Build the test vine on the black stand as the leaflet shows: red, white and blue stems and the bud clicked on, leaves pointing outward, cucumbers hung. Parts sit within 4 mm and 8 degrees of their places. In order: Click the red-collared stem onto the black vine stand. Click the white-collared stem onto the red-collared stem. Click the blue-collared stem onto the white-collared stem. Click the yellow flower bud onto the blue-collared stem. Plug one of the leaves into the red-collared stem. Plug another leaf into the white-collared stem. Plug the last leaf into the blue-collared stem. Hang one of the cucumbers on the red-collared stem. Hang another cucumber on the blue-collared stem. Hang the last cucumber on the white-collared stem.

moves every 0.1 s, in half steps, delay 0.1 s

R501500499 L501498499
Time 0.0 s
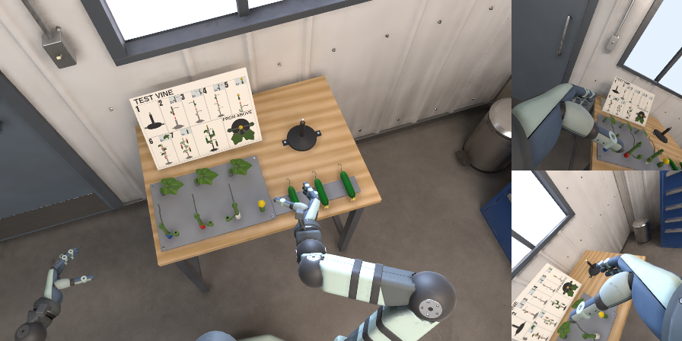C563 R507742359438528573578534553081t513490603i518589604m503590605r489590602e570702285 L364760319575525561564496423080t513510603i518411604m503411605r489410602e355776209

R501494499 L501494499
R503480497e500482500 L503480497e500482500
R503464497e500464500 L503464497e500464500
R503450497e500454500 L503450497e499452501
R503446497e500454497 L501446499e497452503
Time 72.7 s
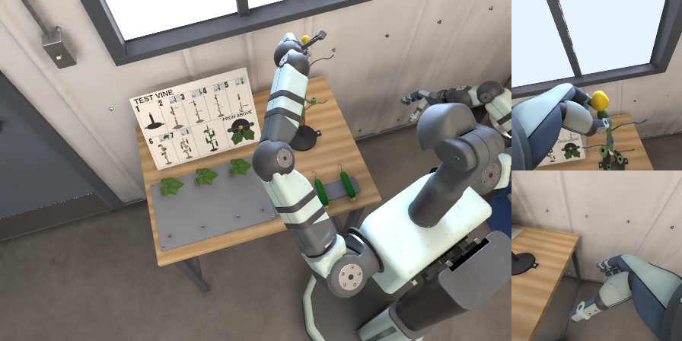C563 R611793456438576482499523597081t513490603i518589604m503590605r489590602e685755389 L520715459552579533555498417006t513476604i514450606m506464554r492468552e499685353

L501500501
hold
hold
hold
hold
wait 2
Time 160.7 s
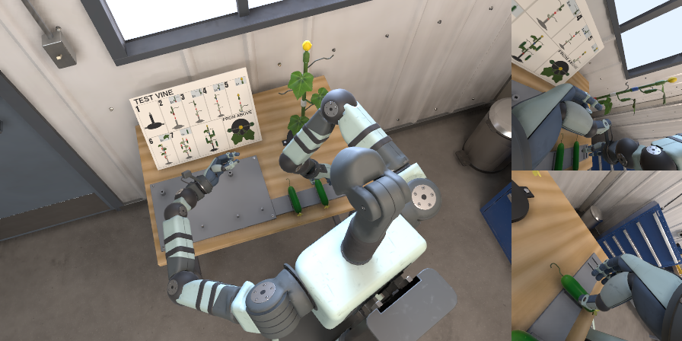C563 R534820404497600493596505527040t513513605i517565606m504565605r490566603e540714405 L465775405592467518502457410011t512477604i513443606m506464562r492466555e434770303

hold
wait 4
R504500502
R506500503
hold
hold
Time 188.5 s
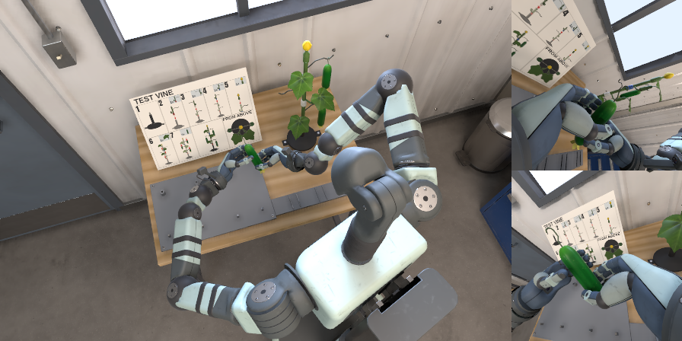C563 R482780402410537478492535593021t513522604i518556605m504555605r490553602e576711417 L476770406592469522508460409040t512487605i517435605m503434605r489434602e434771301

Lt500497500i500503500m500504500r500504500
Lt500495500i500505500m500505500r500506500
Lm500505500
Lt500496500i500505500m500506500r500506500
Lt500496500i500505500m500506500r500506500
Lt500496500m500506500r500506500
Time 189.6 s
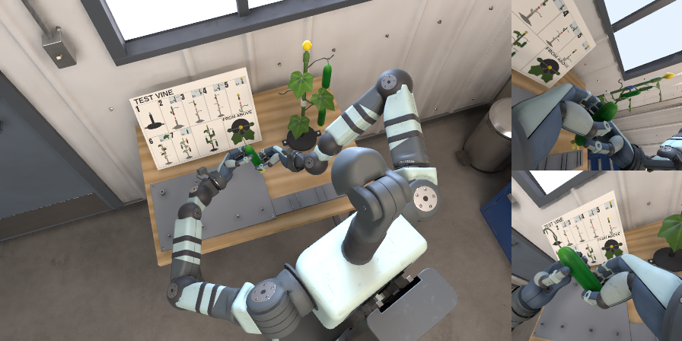C563 R482780402410537478492535593021t512521604i518555605m504555605r490553602e576711417 L476770406592469522508460409024t513481605i518444605m503444606r489444602e434771301

Lt501484496i500507498m500506498
Lr501503499
Lr500504499
Li499507498
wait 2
Rt500506499i500498500m500498500r500498499
Rt499500500i500499500m500499500r500499500
Rt500499500i500501500m500501500r500501500
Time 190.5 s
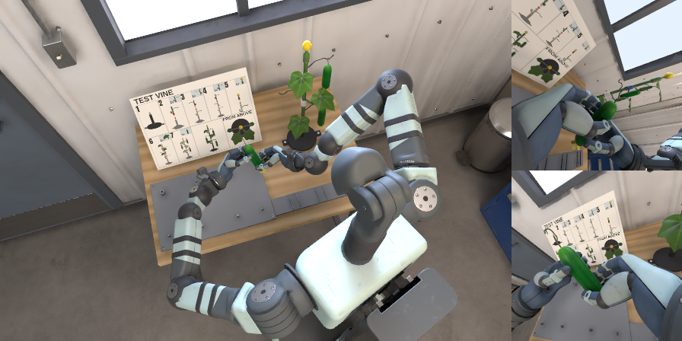C563 R482780402410537478492535593022t512520604i518555605m504555605r490552602e576711417 L476770406592469522508460409022t513479604i517445605m503444605r489444603e434771301

hold
Rt500500499i500502500m500502500r500502500
Ri500502500m500502500r500502500
Rt500496500i500505500m500505500r500506500
Rt500492500i500509500m500509500r500512500
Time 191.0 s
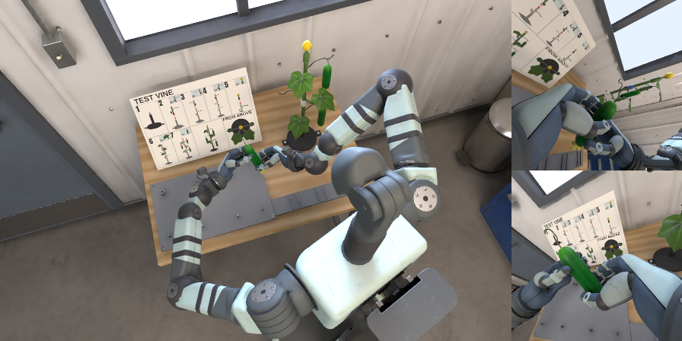C563 R482780403410537478492535593028t512517604i518558605m504558605r490556602e576711417 L476770406592469522508460409022t513479604i517445605m503445605r489445602e434771301

Rt500490500i500509500m500509500r500512500
Rt500495500
Rt500499500m500503500
hold
L500500497
R504496499 L497500497
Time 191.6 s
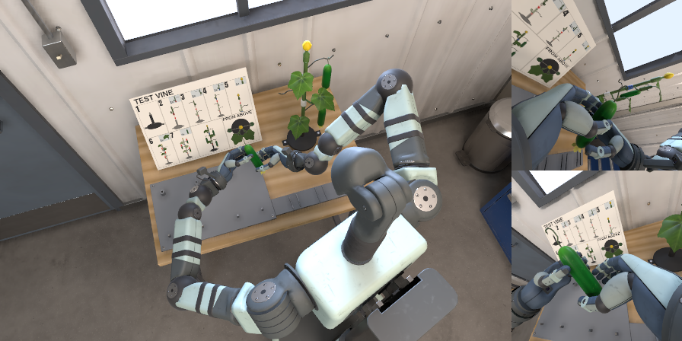C563 R482780403410537478492535593044t512510604i518567605m504567605r490568602e576711417 L476770406592469522508460409022t513479604i517445605m503445605r489445602e434771301

R508494500 L490502496
R516492502 L482504495
R520494503 L477504502503500503500
R523494503 L476502512506498506500
R523498503 L481500532508496512500
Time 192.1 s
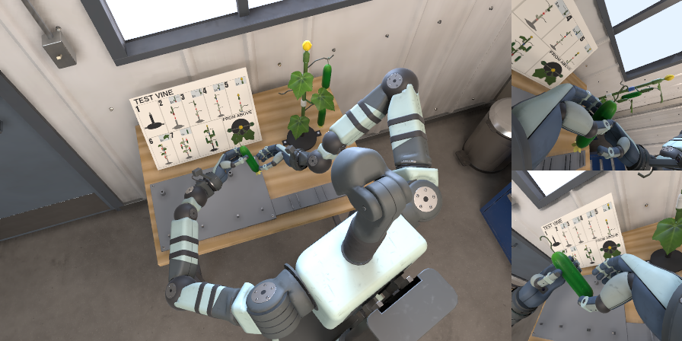C563 R486779403410537478492535593044t512511604i518567605m504567605r490568602e581711417 L471771407593470522509461408022t514479604i517445605m503445605r489445602e433769301

R524506505 L490494554514496517500t499486496
R525518506 L505490572518494522500
R525526506 L520490585518490525500
R525530506 L536492590518488525500
R524532505 L546494589516488523500
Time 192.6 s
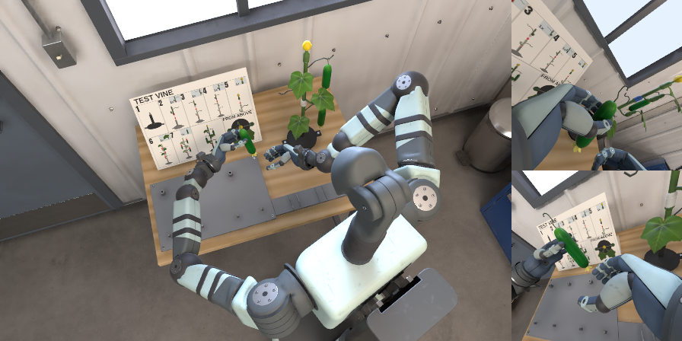C563 R493785405410538478492535593044t512511604i518567605m504567605r490568602e589718418 L475770429596487525522480405022t513479604i517445605m503445605r489445602e438764319

R524534505 L550498588515490522500
R524534505 L554502586514490520500
R522532506 L556506582514490517500
R520528503 L556508574512490513500
R516522502 L551506556510492510500t498486496
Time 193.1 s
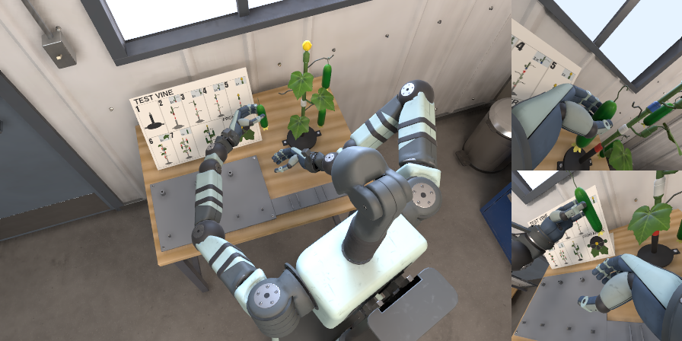C563 R498793407410538478492535593044t512511604i518567605m504567605r490568602e594727419 L487772449595498531531495405022t513479604i517445605m503445605r489445602e454760339

R508514500 L543506539507494507500
R504508499 L531504523504496504500
L518500510
L510498502
hold
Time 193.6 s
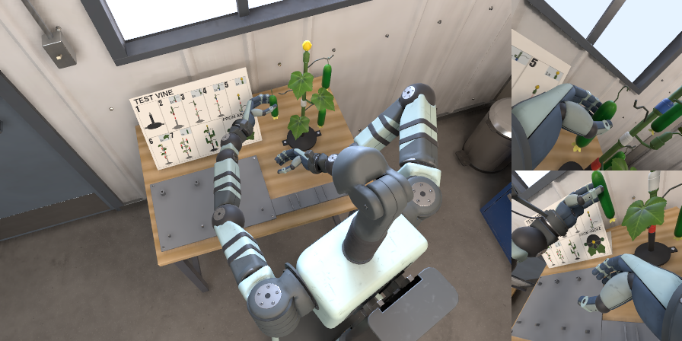C563 R499795408410538478492535593044t512511604i518567605m504567605r490568602e595729419 L494773456594500534534499406022t513479604i517445605m503445605r489445602e464759346

hold
hold
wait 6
R499498496 L499498493
hold
hold
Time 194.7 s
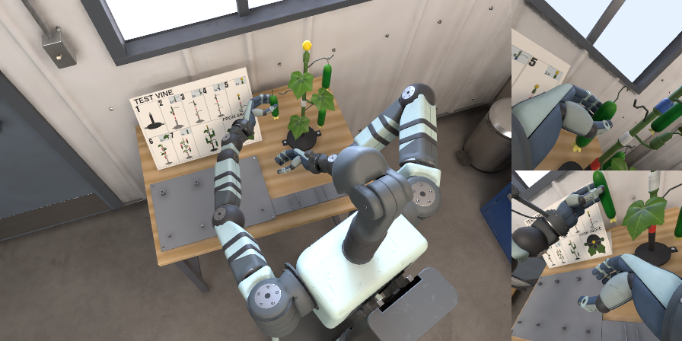C563 R499795407410538478492535593044t512511604i518567605m504567605r490568602e595729419 L494773456594500534534499406022t513479604i517445605m503445605r489445602e463759346

L499496496
R500500497
hold
L504498496501498501500
L510498496503498503500
L518500499503498506500
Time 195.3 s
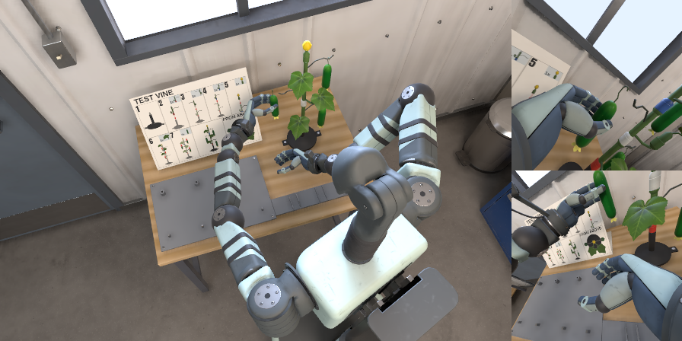C563 R499795407410538478492535593044t512511604i518567605m504567605r490568602e595729419 L495773456594501535535500406022t513479604i517445605m503445605r489445602e463759345

L528498501503496506500
L530500499503496506500
L524502494503498506500
L516502488
L507504485
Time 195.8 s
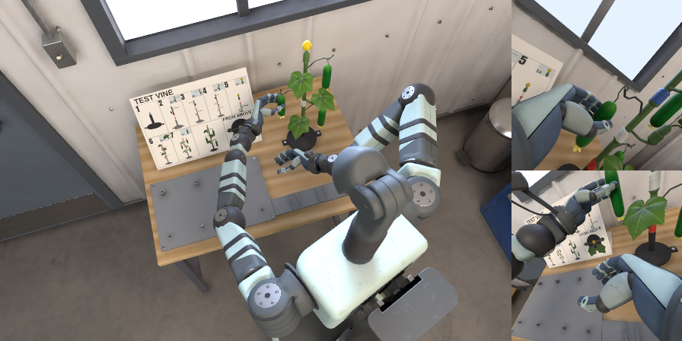C563 R499795407410538478492535593044t512511604i518567605m504567605r490568602e595729419 L501774456593505537536504407022t513479604i517445605m503445605r489445602e463761345

L502506487
L503508492
L503506494
L502504496
hold
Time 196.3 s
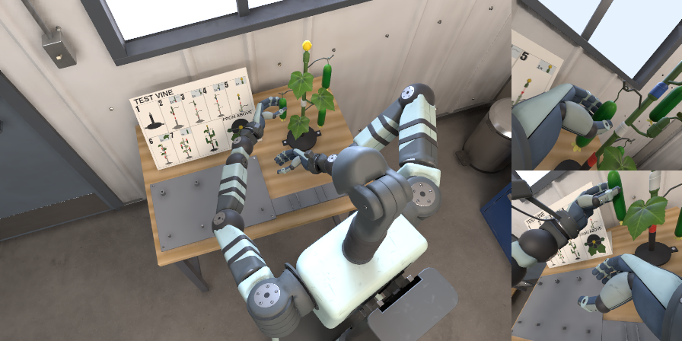C563 R499795407410538478492535593044t512511604i518567605m504567605r490568602e595729419 L502776455593505537536504407022t513479604i517445605m503445605r489445602e463762344

hold
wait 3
Lt499493498i500503499m501503499r500501500
Lt500501500i500501500m500501500r500501500
Li500499500m500499500r500499500
hold
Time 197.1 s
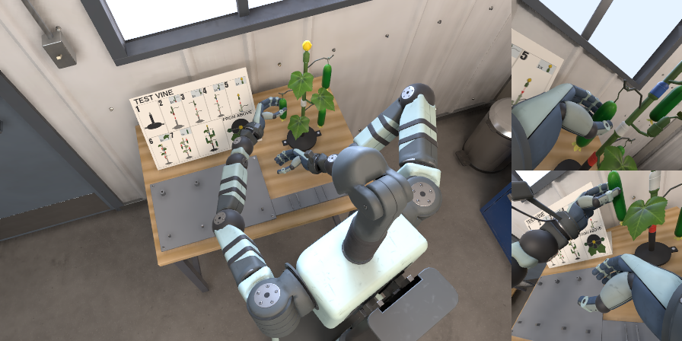C563 R499795407410538478492535593044t512511604i518567605m504567605r490568602e595729419 L502776455593504537536504407024t513482604i517445605m503445606r489445603e463762344

Lt500499500i500498500m500498500r500498500
Lt500501500i500498500r500498500
Lt500504500i500495500m500495500r500495500
Lt500507500i500492500m500491500r500490500
Lt500505500
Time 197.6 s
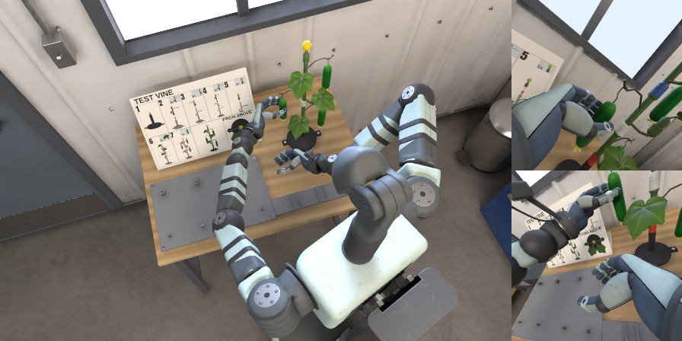C563 R499795407410538478492535593044t512511604i518567605m504567605r490568602e595729419 L502776455593504537536504407034t513485604i517439605m503439606r489439603e463762344

Lt500502500
hold
hold
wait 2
L493498493
L485498490
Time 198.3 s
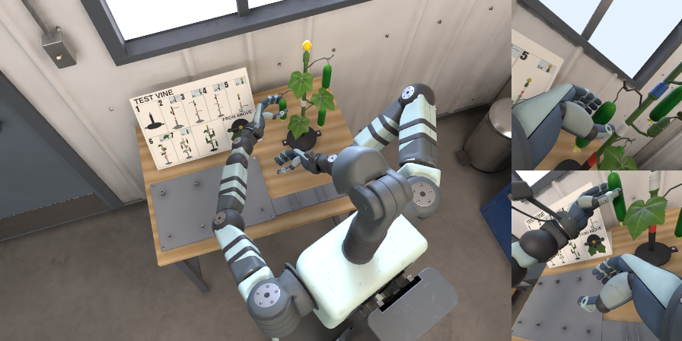C563 R499795407410538478492535593044t512511604i518567605m504567605r490568602e595729419 L502776455593504537536504407040t513487604i517435605m503434606r489433603e463763344

L471498484e490508490
L459496481e483506485
L454496478e474500484
L451496478
L450496476
